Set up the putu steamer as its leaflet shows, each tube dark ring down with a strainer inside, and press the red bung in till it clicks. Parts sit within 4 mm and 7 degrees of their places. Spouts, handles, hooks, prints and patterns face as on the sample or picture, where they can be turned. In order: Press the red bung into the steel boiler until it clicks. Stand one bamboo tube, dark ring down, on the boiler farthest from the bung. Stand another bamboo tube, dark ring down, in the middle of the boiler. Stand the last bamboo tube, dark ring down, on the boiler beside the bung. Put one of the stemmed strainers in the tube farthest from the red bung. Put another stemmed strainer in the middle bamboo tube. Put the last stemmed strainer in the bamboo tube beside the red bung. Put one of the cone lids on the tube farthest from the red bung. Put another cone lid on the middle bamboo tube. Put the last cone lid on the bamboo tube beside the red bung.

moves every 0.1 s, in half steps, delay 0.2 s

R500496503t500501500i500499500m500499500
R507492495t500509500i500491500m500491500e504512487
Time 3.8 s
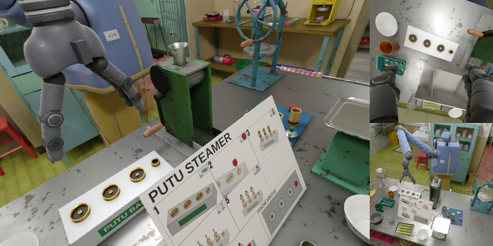C536 R450550327500600501556500583152t500408677i515590678m485590678e349425356

R515484484t500512500i500488500m500488500e508524477
R527476468t500511499i500489499m500489499e523520478
R539468454t500508499i500490499m500490499e542512484
R539468457t500506500i500489500m500489500e540516480
R530474468t500506500i500488500m500488500e529518480
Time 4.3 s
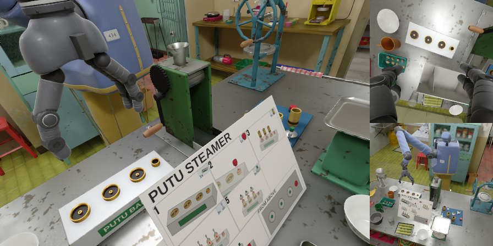C536 R454547321500600501556499583133t500421677i515577678m485577678e351428353

R516484482t500506500i500488500m500488500e518510489
Rt500507500i500488500m500488500e510506495
R500494503t500508500i500488500m500488500
Rt500509500i500488500m500488500
Rt500509500i500488500m500488500
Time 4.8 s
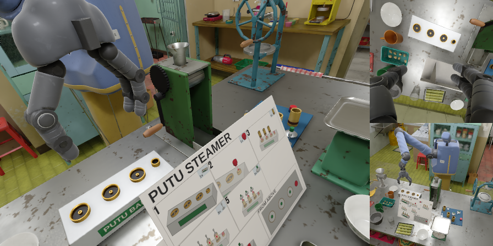C536 R460543315500600501556499583101t500433677i515557678m485557678e357429351

Rt500509500i500488500m500488500
Rt500510500i500488500m500488500
R500494506t500510500i500488500m500488500
R499494507t500511500i500488500m500488500
Rt500512500i500495500m500495500
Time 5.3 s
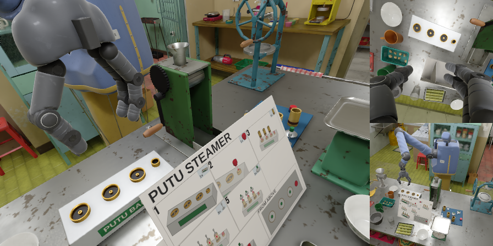C536 R460543315500600501556499583069t500447677i515539678m485539678e358429351

Rt500512500i500495500m500495500
Rt500512500i500496500m500496500
Rt500504500i500499500m500499500
Rt500508498i500492498m500492498
Rt500505500i500499500m500499500
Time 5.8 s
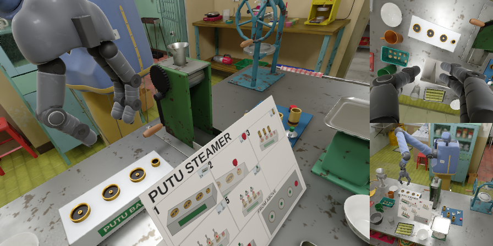C536 R460542315500600501556499583044t500464677i515530678m485530678e357429351

Rt500508498i500495499m500495499
Rt500502501i500502501m500502501 B500501500
B502506503
B504514509
B507524514
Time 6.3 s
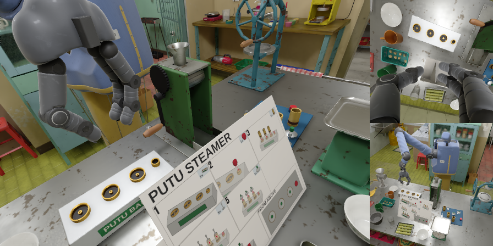C536 R461542316500600501556499583035t500470676i515527678m485527678e359429352

Ri500501500m500501500 B510533520
B512542525
B514550529
B515556532
B516561536
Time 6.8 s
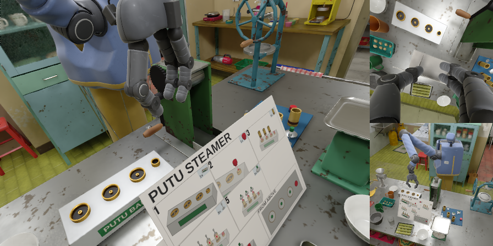C536 R492542335500600501549499587037t500470677i515529678m485529678e387429363

B517565539
B518567540
B518568540
B518566539
B518564538
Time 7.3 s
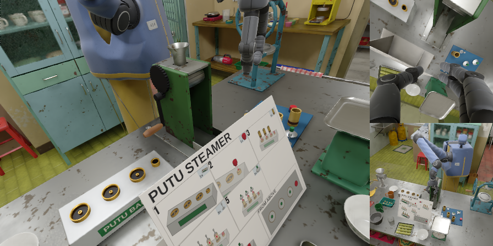C536 R543542376500600501537500593037t500470677i515529678m485529678e434429388

B516559535
R497498500 B515554532
B513548528
B511540524
B509531519
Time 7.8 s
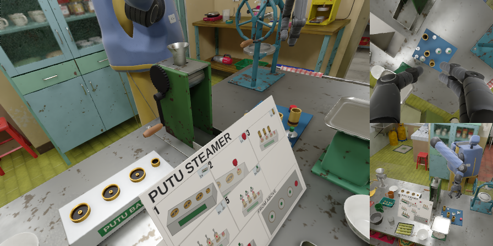C536 R582542417500600500525500597037t500470677i515529678m485529678e473429416

B506521513
B503512507
hold
hold
hold
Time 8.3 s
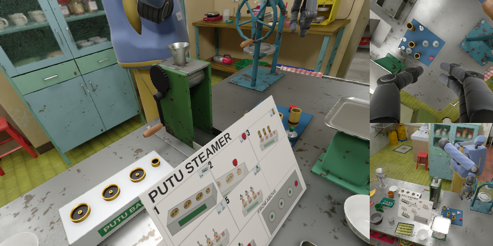C536 R594542432500600501521500598037t500470677i515529678m485529678e485429426

hold
hold
R502512504
R504532501500498500500
R510556498500492500500
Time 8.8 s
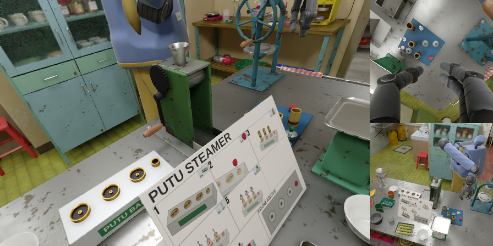C536 R595543432500600500521500598037t500470677i515529678m485529678e486430426

R515572498500482500500
R517578499499474499500
R516574501499468499500
R513568501499466499500
R511562500500466497500
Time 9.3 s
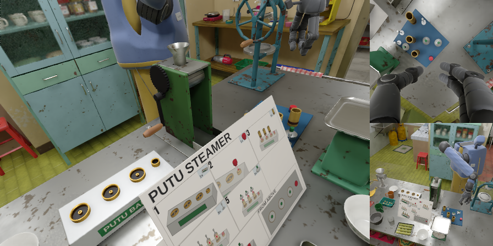C536 R599562431499600500503500600037t500470677i515529678m485529678e495436424

R511562500501466499500
R513564498500464500500
R514568499499464499500
R514572499500468497500
R513574498500474497500
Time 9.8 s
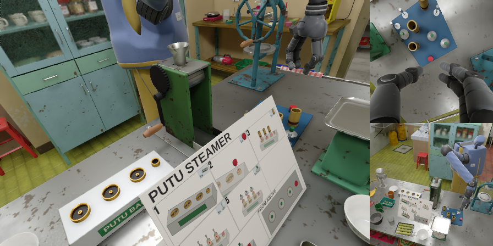C536 R603581430499600500470500595037t500470677i515529678m485529678e505442424

R511574500499478499500
R507560501
R503538503
R500516503
hold
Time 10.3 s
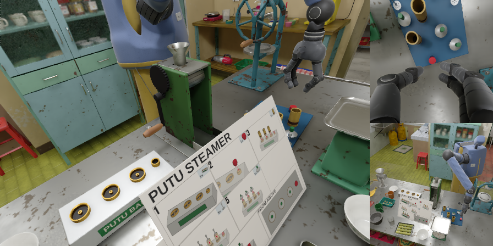C536 R605599430499600500456500590037t500470677i515529678m485529678e513449423

hold
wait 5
R499496504
hold
hold
hold
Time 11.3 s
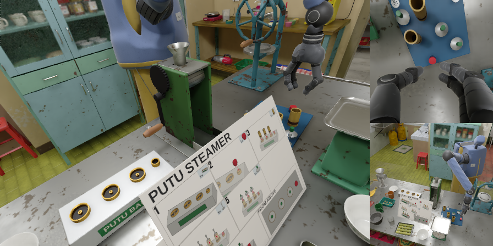C536 R606599430500600500456500590037t500470677i515529678m485529678e514450423

R497510500
R496524502
R496540502501500499500
R496550502
R497556500
R499554501e522544488
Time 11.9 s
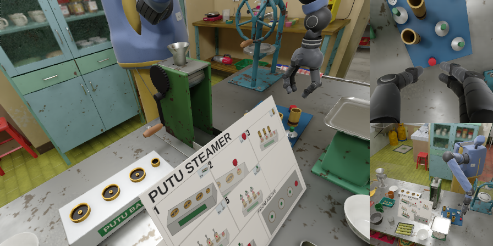C536 R605606430500600500456500590037t500470677i515529678m485529678e516454421

R499548501e521542489
R497540503t500505500i500496500m500496500e518534492
R497530503t500513500i500488500m500488500e517530494
R499522501t500513500i500488500m500488500e513522495
Rt500502500i500499500m500499500e510516498
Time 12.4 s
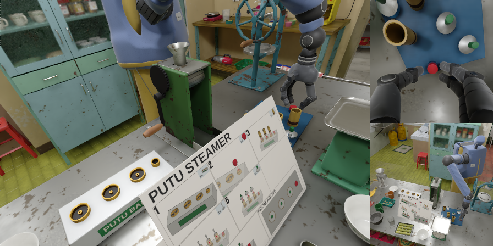C536 R605620430500600500456500590032t500472677i515527678m485527678e520462420

R497502503t500504498i500497499m500498499
Rt500509496i500493497m500495498
Rt500512495i500491497m500492497
hold
Ri500491497m500492497
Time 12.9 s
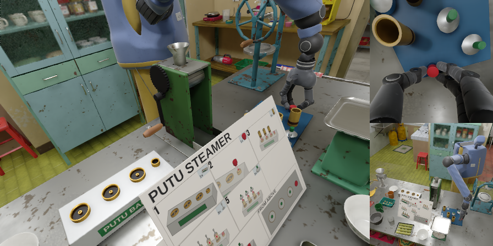C536 R605622430500600500456500590018t500480676i515521678m485520678e521463419

Ri500490497m500492498
hold
R499494501
R499482501
R494468500
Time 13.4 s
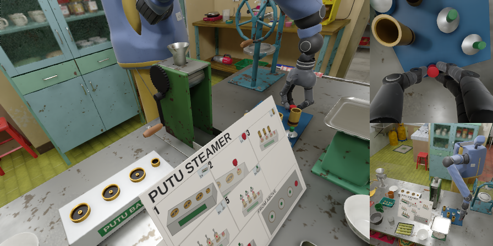C536 R605622430500600500456500590017t500480676i515520678m485519678e521463419

R477450495
R460434488
R437422480
R420416472500504503500
R409422469500508503500
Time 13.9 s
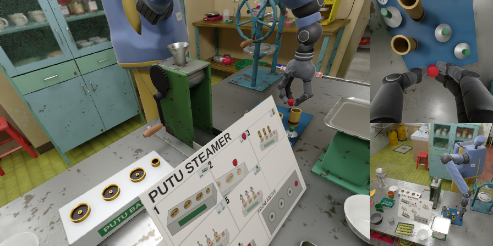C536 R597609427501600500456500590017t500480676i515520678m485519678e508455417

R409430469500510503500
R411440470500512503500
R414444470499512501500
R414448470499512501500
R417450470500514503500
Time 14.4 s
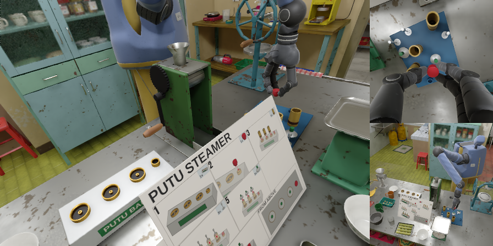C536 R576593419501600500464500593017t500480676i515520678m485519678e484449412

R419452470500516503500e407516483
R424452468500514503500e409526481
R428454466500514503500e419518491
R431454466497514503500e437474518
R426450459497516503500e451424550
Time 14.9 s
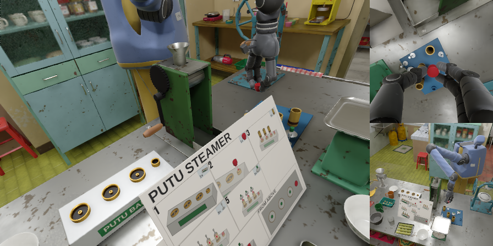C536 R554579409501600501476499597017t500480676i515520678m485519678e450452406

R419440453499520501500e444422555
R414434443499522501500e430454541
R411434434499522501500e428476531
R412436427500522503500e438480530
R416438426500522503500e448478531
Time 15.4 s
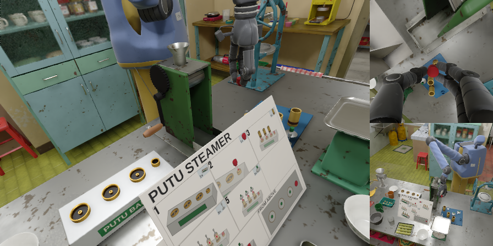C536 R535566396501600500492500600017t500480676i515520678m485519678e435439416

R415446424499522501500e454482526
R408460423499522501500e456490522
R401484425499522501500
R396510429499522501500
R398534436499520501500
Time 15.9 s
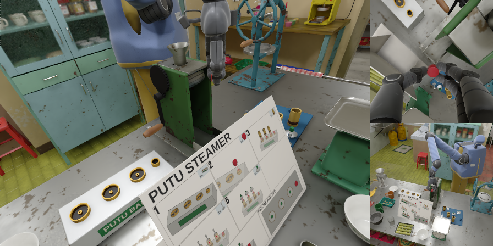C536 R509554373501600501514499599017t500480676i515520678m485519678e415434426

R401554448499518501500
R406568455497518503500
R411576461497516503500
R414584467499514501500
R417590470499514501500
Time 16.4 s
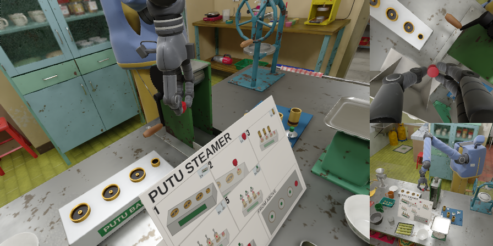C536 R486567359500600501530499595017t500480676i515520678m485519678e405439426

R422588475499510501500
R437582483
R453566489497502500500
R469546496
R482524499
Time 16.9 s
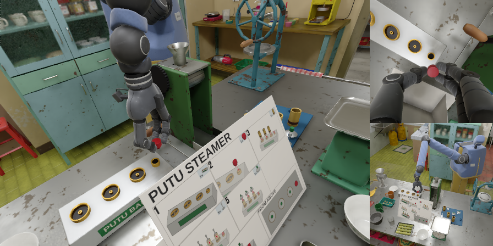C536 R465592351500600501538499592017t500480676i515520678m485519678e397451422

R493508502
hold
hold
hold
hold
R501498501
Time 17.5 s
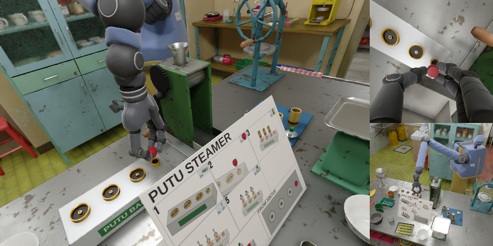C536 R463596351500600500538500592017t500480676i515520678m485519678e396452421

hold
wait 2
R500498503
R499502504
R497506506
R497508506
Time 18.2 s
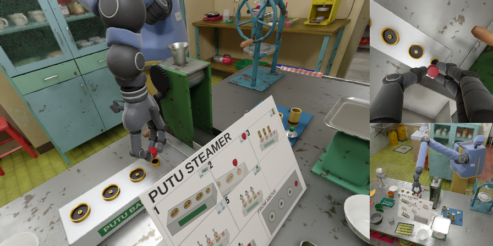C536 R463596351500600500538500592017t500480676i515520678m485519678e397452421

R499508507
R499508507
R499508507
R499508507
R499506507
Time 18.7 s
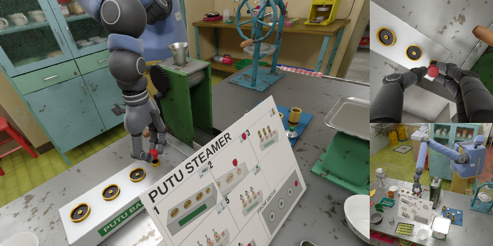C536 R463599352500600500538500592017t500480676i515520678m485519678e396453421

R499506504
R499508504
R500510503
R500508503
R499506501
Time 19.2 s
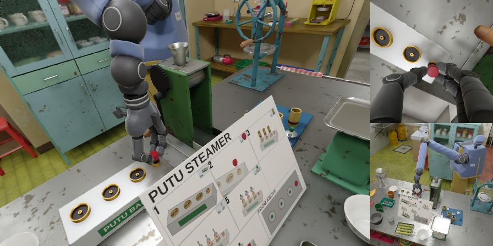C536 R463602353500600500538500592017t500480676i515520678m485519678e396455420

R499504501
R499504501
R499506504t500509497m500492497
R499508504
R499498501
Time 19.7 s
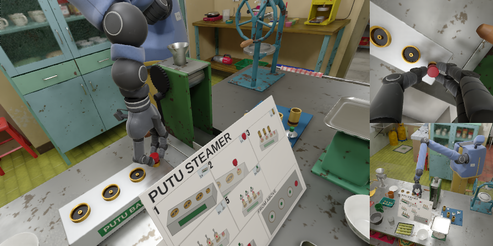C536 R463604353500600500538500592017t500481676i515520678m485519678e397455419

R500496503
hold
hold
hold
hold
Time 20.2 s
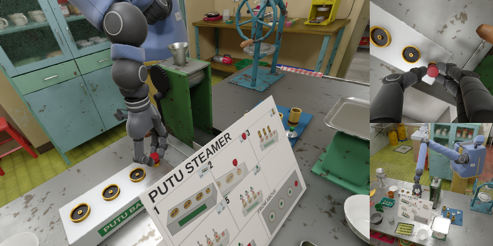C536 R463603353500600500538500592017t500480676i515520678m485519677e397455419

R500504503
R499508504t500517493i500485494m500487495
R499510504t500526488i500478491m500480492
R499514504
R500516503t500526488
R502518504i500478491
R502520504t500526487i500479492
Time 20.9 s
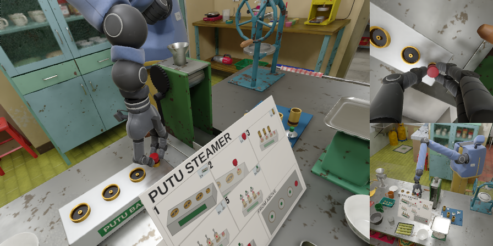C536 R462605353500600500538500592015t500481676i515519677m485518677e397456419

R502524504
hold
hold
R501524501506500503500
R501526501510500504500
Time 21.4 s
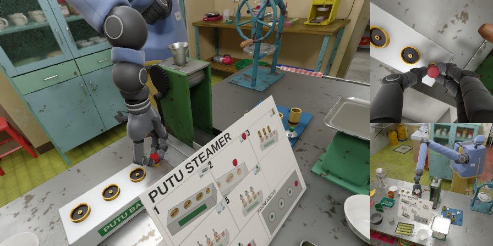C536 R462605353500600500538500592015t500482675i515520677m485518677e397456418

R503526503
R503522503
R502522504
hold
hold
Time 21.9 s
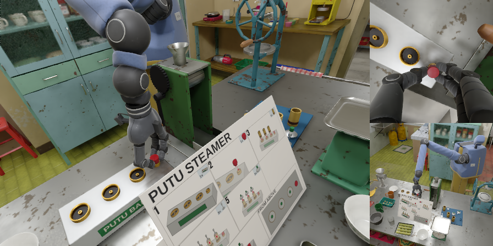C536 R462606353499600504538497592015t500482675i515520677m485518676e399458416

R502514504
R502508504
R502502504
R502498504
hold
hold
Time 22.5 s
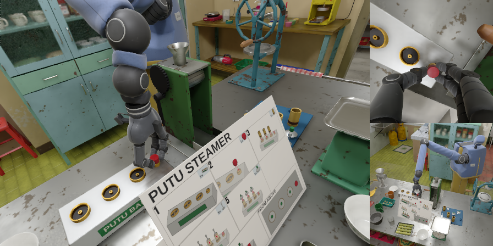C536 R462606353499600504538496592015t500482675i515520677m485518677e399457417

R503496503
R503494503
hold
R502494504
hold
hold
R500496503
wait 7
Rt500519492i500485495m500486495
Rt500506498i500496499m500496499
Rt500499500i500501500m500501500
R499498501t500498500i500502500m500502500
R499498501t500497500i500503500m500503500
Rt500497500i500504500m500504500
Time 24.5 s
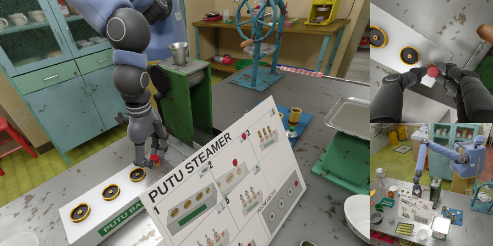C536 R463606353498600504538497592019t500479676i515521678m485519677e399457417

Rm500504500
hold
Rt500498500m500502500
Rt500497500i500501500m500502500
R500494503t500493501i500505500m500506501
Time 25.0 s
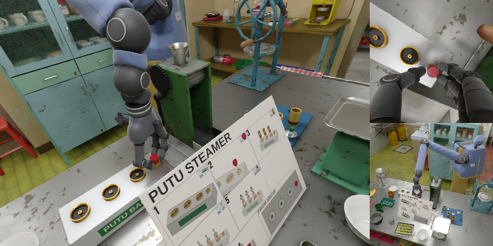C536 R462606353498600504538497592027t500475676i515525678m485524677e399457417

R500480503t500490501i500509500m500510501
R503460503
R504436504t500495500
R509416508
R522396512500496500500
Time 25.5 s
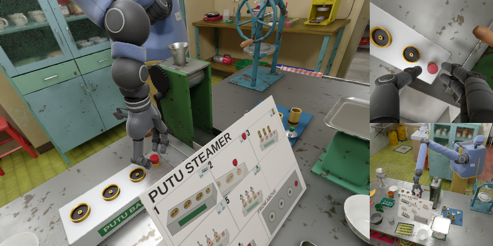C536 R463598353498600504538497592046t500465677i515534678m485534678e399453420

R536382520500494500500
R549378523500492500500
R559384527500488500500
R571394530500486500500
R581404536501484499500
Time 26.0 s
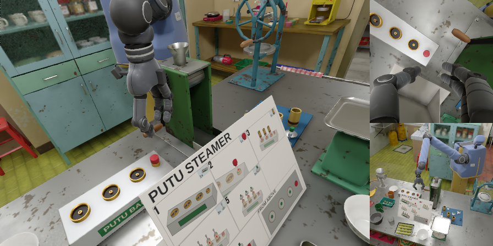C536 R472572357498600503534498594047t500464677i515534678m485534678e400442427

R594422543501482499500
R607440546500482500500
R614462550500482500500
R618482552501480499500
R620498553501480499500
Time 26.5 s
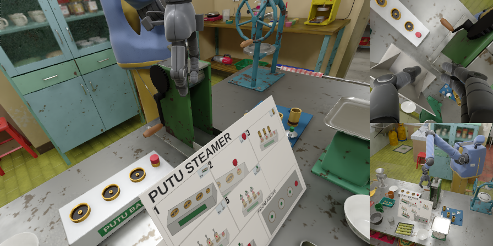C536 R499550369497600502517499599047t500464677i515534678m485534678e413430430

R620510553500480497500
R618518554500480497500
R616524554500480497500
R614534553498480496500e585518469
R611542550498482496500e589520471
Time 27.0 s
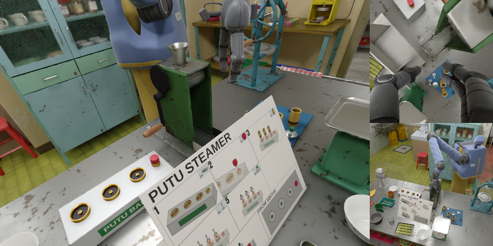C536 R531554383497600501498499600047t500464677i515534678m485534678e435431422

R601550547500484497500
R595558544501484496500e579546461
R587566539501486496500e576552461
R581574536500488494500e581546471
R575584534498490496500e587544476
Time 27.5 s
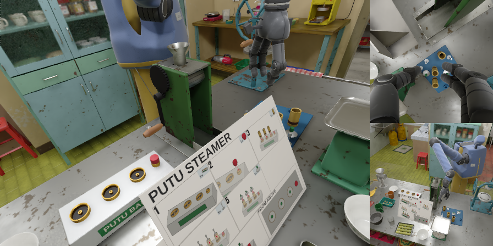C536 R558568395498600501483499599047t500464677i515534678m485534678e459438416

R566594531500492497500e591538486
R553598525500494497500e584538488
R538596518e564546483
R520580510
R509556505
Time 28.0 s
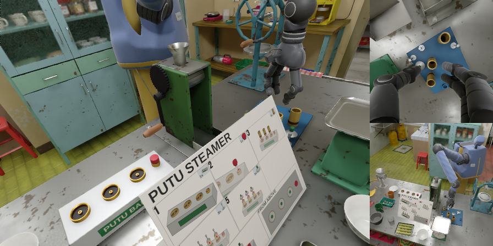C536 R575594402498600500477499597047t500464677i515534678m485534678e482446413

R503530503
hold
hold
hold
hold
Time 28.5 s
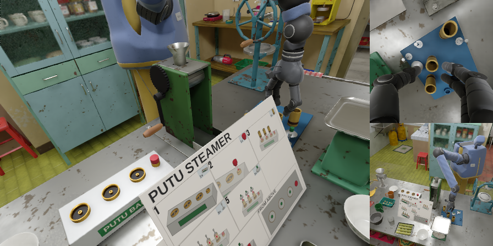C536 R576602403499600500477500597047t500464677i515534678m485534678e486451411

hold
R496498502
hold
R496496502
hold
hold
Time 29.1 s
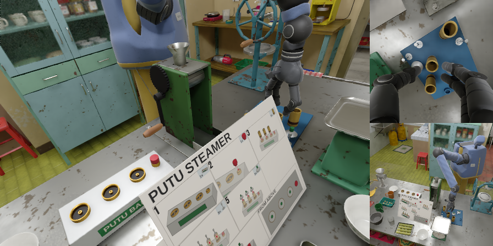C536 R576602403499600500477500597047t500464677i515534678m485534678e485451411

R499512501
R497530500500500497500
R497540500
R499542501t500504500i500496500m500496500
R499534504t500512500i500488500m500488500
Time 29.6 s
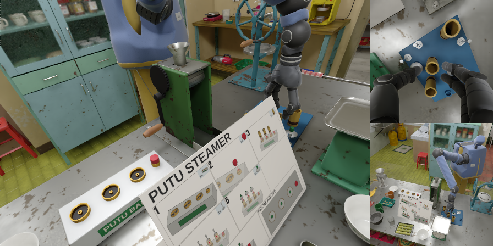C536 R576607402500600500477500597047t500464677i515534678m485534678e486453410

R499524504t500512500m500488500
R497510503t500502500i500498500m500498500
Rt500504498i500497499m500497499
Rt500508497i500494498m500494498
Rt500509497i500493498m500493498
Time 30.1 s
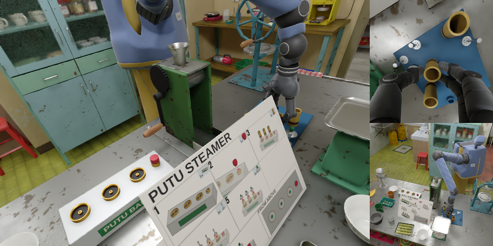C536 R575614402501600500477500597030t500473676i515526678m485526678e488458408

Rt500509498i500493498m500493498
hold
Rm500493498
hold
R500494503
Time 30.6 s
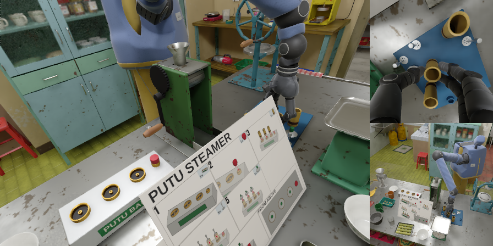C536 R575614402501600500477500597027t500475676i515525678m485525678e488458408

R500482503
R499464501
R497438503
R496414502
R493390499
R487376496499504501500
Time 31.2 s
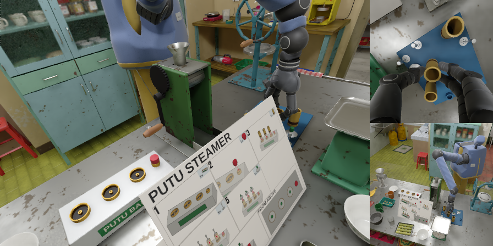C536 R575605402501600500477500597027t500475676i515525678m485525678e483452410

R477368492500510503500
R467370486500514503500
R449378475501518501500
R432394468501520501500e427464520
R409426454500522503500
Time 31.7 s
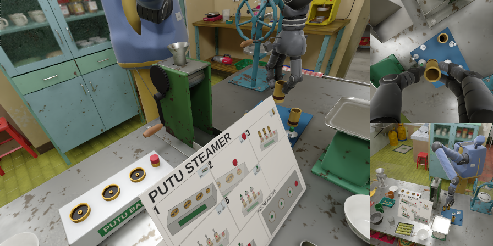C536 R571576400501600500483500598027t500475676i515525678m485525678e471440415

R393458445499524501500
R384490440499524501500
R380512439500526503500
R380520439500528503500
R381520440500528503500e428520499
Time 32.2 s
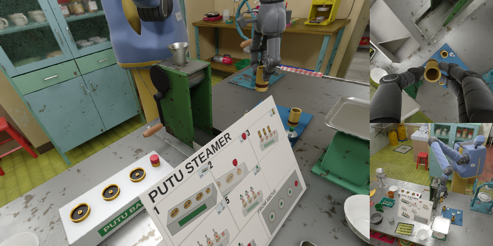C536 R544560385502600500505500600027t500475676i515525678m485525678e440438416

R381520440499528504500
R381520440497530503500
R380522439497530503500
R377520439499530501500
R380520439499528501500
